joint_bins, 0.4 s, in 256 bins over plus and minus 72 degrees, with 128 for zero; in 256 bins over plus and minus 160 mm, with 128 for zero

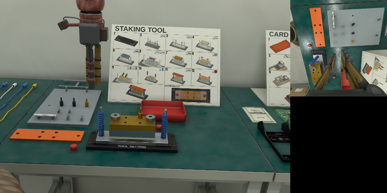R joints -1 27 28 79 1 45 78, 676 14 940, 1 1 -100, 98 22 1, 19. Torso joints 258. Camera -103 -321 1246, 90 20 -39, 23 -97 4

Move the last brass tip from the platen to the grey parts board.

142 119 130 137 128 126 114 37 128
